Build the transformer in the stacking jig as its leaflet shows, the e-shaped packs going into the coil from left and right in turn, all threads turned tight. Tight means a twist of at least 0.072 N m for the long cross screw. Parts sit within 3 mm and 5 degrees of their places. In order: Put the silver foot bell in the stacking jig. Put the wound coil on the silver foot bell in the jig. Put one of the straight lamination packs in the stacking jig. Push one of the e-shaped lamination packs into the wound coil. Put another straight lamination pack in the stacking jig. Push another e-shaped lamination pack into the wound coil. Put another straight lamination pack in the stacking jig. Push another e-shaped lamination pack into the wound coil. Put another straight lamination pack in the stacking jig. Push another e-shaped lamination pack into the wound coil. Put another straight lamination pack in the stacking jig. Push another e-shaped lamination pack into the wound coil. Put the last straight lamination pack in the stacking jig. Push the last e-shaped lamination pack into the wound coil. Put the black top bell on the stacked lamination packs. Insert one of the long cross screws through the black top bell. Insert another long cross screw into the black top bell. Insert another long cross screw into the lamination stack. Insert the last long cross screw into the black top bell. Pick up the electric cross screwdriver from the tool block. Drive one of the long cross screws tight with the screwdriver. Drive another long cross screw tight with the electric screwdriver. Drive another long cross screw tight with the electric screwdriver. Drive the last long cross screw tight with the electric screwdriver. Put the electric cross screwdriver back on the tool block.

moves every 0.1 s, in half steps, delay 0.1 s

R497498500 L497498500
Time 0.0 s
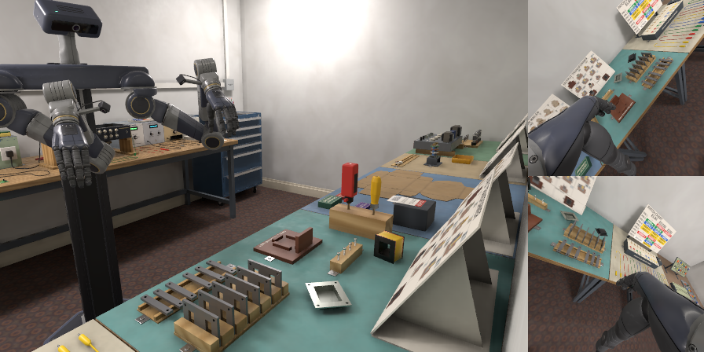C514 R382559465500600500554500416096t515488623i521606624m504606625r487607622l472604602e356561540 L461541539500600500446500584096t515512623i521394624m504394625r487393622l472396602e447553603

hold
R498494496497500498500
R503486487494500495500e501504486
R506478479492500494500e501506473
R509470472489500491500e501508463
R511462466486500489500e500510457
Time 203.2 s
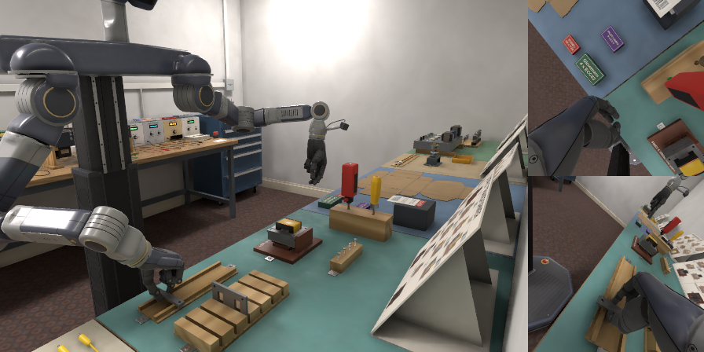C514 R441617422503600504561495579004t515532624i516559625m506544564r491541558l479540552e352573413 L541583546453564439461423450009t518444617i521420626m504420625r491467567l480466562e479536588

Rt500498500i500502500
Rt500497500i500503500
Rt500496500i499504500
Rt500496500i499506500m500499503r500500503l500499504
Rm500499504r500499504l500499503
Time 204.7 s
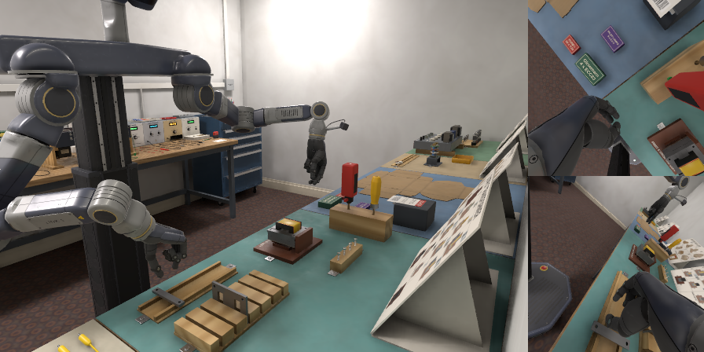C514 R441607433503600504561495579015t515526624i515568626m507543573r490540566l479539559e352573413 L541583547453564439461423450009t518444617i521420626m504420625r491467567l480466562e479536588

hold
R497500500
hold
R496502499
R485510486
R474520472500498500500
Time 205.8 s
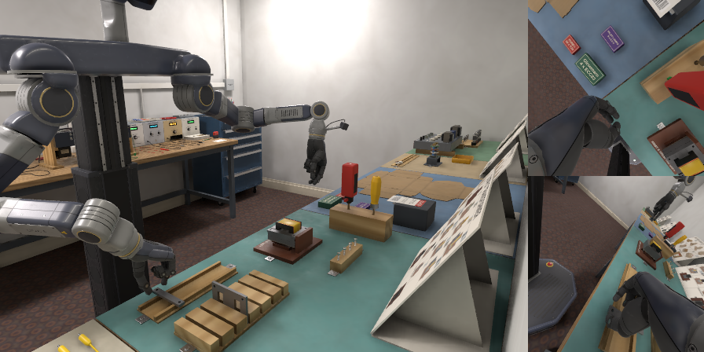C514 R435616427502600504560496580015t515526624i515568626m507543574r490540566l479539559e345567409 L541582546453564439460423450009t518444617i521420626m504420625r491467567l480466562e479536588

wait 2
R497500500
Rt500503500i500495500
Rt500504500i500494500
Ri500494500
Rt500504500i500494500
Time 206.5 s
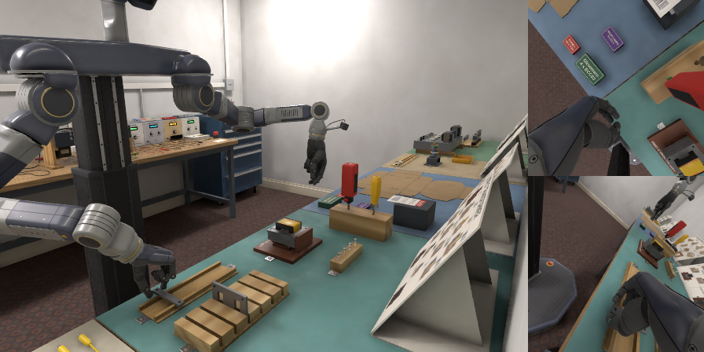C514 R435617427502600503560496580011t515528624i515564626m507543574r490540566l479539559e344565407 L541583546453564439461423450009t518444617i521420626m504420625r491467567l480466562e479536588

Ri501494500
Rt500503500i501494500
Rt500505499i501493498
Rt502518494i503482492m500500498r500500498l500500499
Rt504529487i506472485m500500497r500500497l500500497
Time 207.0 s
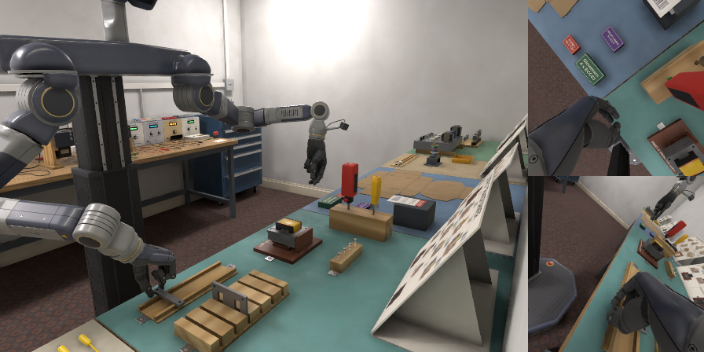C514 R435617427502600504560496580005t515531624i516558626m507543574r490540566l479539559e344566407 L541583547453564439461423450009t518444617i521420626m504420625r491467567l480466562e479536588

Rt504533485i506470483m500500497
R497496500i506469484m500500497r500500497l501501498
R497484500m500500497r500500497l501501498
R498470499m500500497l501501498
R500456500i506469483m500500497r500500497l500500498
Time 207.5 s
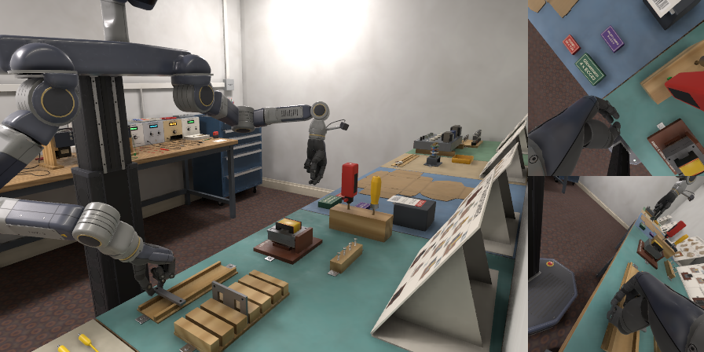C514 R435615427502600503560496580003t514533624i516557625m507544569r490540561l479540555e344565406 L541583546453564439461423450009t518444617i521420626m504420625r491467567l480466562e479536588

R499442502
R500422503t505531486m500500497r500501497l500500498
R507410508498500499500
R528418532
R553436556497500500500m500501498r500501499l500501499
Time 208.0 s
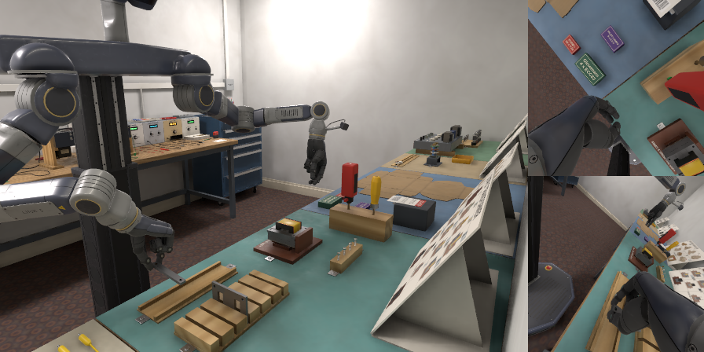C514 R436598428503600503560496580003t514533624i516557625m507544565r490541558l479541552e347563402 L541582546453564439461423450009t518444617i521420626m504420625r491467567l480466562e479536588

R570464572496500502500
R577488580494500501500
R580500583t506531486r499501499
R579502584496500499500
R579502584496502499500
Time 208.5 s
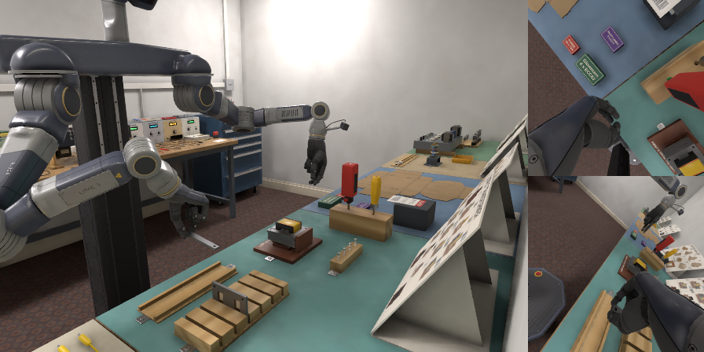C514 R455590447501600500560500580003t514533624i516557625m507545563r490542557l478542551e376568395 L541583546453564439461423450009t518444617i521420626m504420625r491467567l480466562e479536588

R580502583496502499500e629486509
R580504583496500499500e626476517
R582504584496500499500e621472530
R581502581496500499500e612468542
R581502581496500499500e606464549
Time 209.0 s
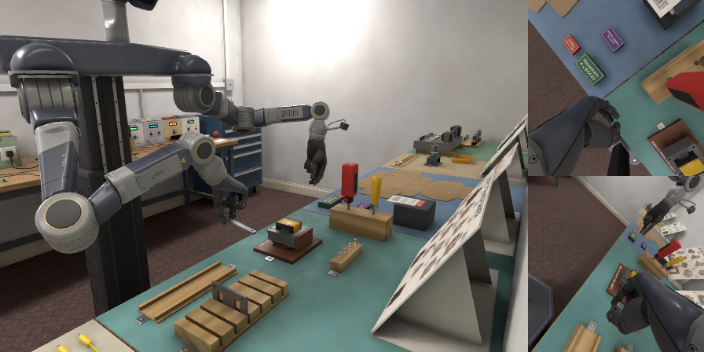C514 R477590470500600495561504579003t515533624i516557625m507545563r490543556l478542551e411563399 L541583546453564439461423450009t518444617i521420626m504420625r491467567l480466562e479536588

R581502581494502498500e599460559
R581502581e590458567
R580502580497500498500
R578502576496500499500
R570500567
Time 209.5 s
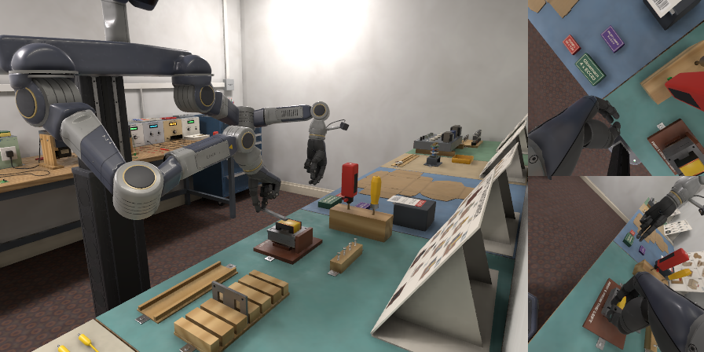C514 R499591492498600491561508579003t515533624i516557625m507545563r490543556l478542551e437553416 L541583547453564439461423450009t518444617i521420626m504420625r491467567l480466562e479536588

R558500555497500498500
R542500538
R528500522497502498500
R517500508
R506500502500500497500
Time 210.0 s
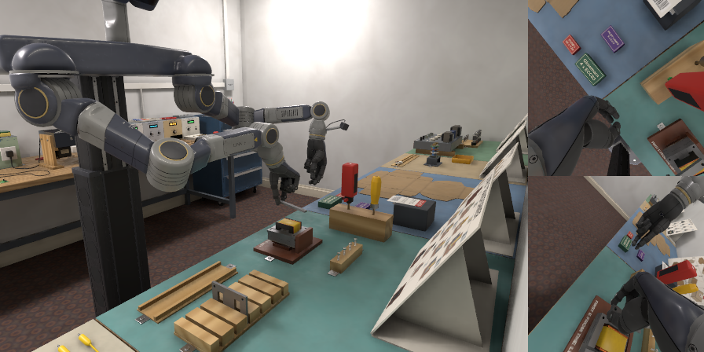C514 R513591507498599488561511578003t515533624i516557625m507545563r490543556l478542551e447544435 L541583547453564439461423450009t518444617i521420626m504420625r491467567l480466562e479536588

hold
hold
hold
hold
R498516496500504500500
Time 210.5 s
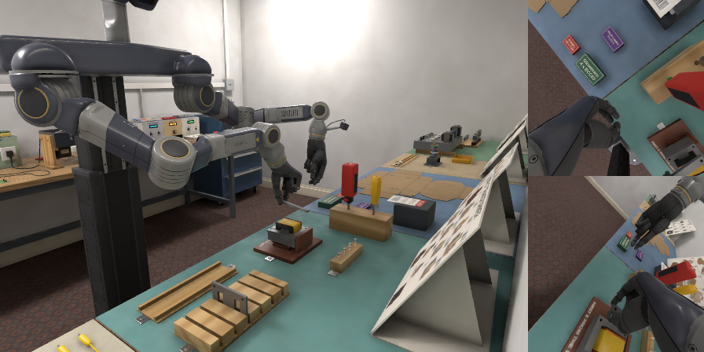C514 R514592507499599488561510578003t515533624i516557625m507545563r490543556l478542551e447544435 L541583547453564439461423450009t518444617i521420626m504420625r491467567l480466562e479536588

R501534493503508502500
R497538488505510506500
R494530485508512509500
R495526486507512508500e495508494
R497524490505506504500
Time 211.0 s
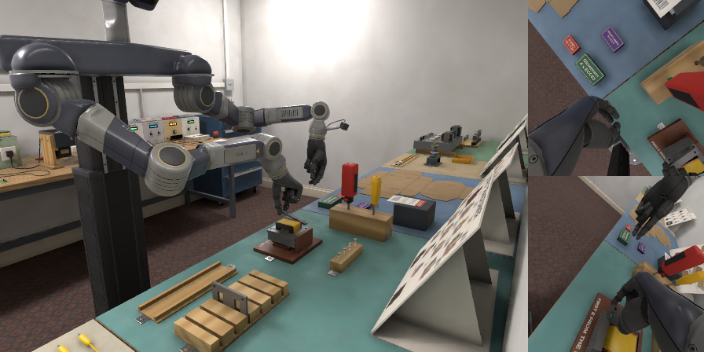C514 R514600505492599493567510573003t515533624i516557625m507545563r490543556l478542551e445548434 L541583547453564439461423450009t518444617i521420626m504420625r491467567l480466562e479536588

R499520492
R501518493
R501510493500496500500
R502504494500494500500
R502498494
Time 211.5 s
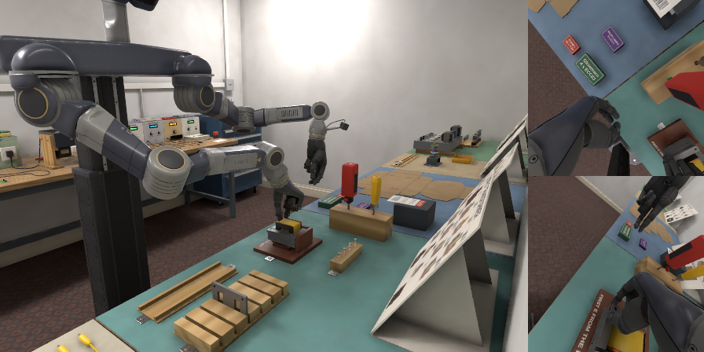C514 R514605503491599494567510574003t515533624i516557625m507545563r490543556l478542551e444549434 L541583547453564439461423450009t518444617i521420626m504420625r491467567l480466562e479536588

hold
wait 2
Rt502517494i503484493
Rt499500500i500499500
R500498497t500499500i500501500
Rt500498500i499502500
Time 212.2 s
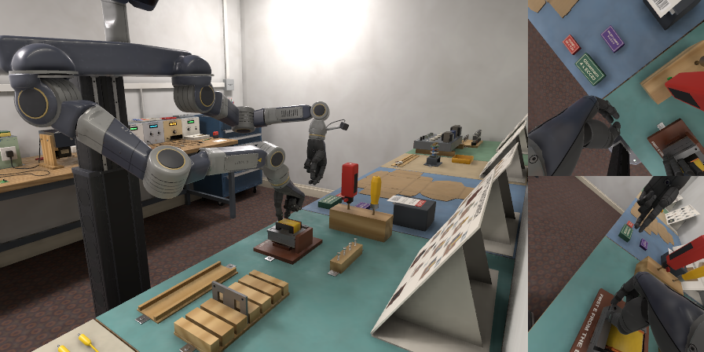C514 R514605503491599494566510574005t516532624i516558626m507545563r490543556l478542551e445549434 L541583547453564439461423450009t518444617i521420626m504420625r491467567l480466562e479536588

Rt500497499i499503499
Rt500493500i499509500m500500502r500499502l500499502
Rt499495500m500500504r500499504l500498504
Rt499498500m500499504l500499503
Ri500501500m499499507r500499506l501498503
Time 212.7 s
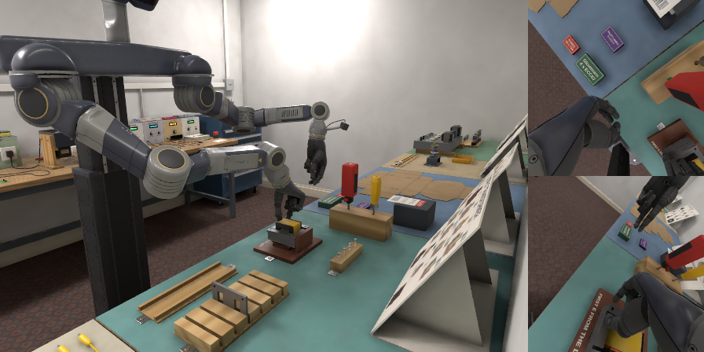C514 R515605502491599494566510574016t516525624i515567626m507545565r490542558l478540553e445549434 L541583546453564439461423450009t518444617i521420626m504420625r491467567l480466562e479536588

Rt500501501l501498503
R495488504500498500500m500501504r500499505l501499503
R490470510498498499500m500500502r500500502
R484446508495494494500m500500502r500500502l500500501
R478430496490490490500l500501501
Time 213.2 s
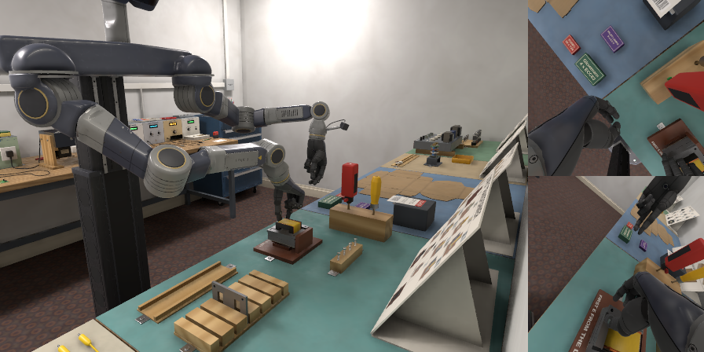C514 R514600504492599493565510575015t515526625i515568626m506544572r490540565l479538558e445548433 L541583547453564439461423450009t518444617i521420626m504420625r491467567l480466562e479536588

R475432483490490490500m500500502
R474452475m500500501
R480474477498498499500e497492475
hold
hold
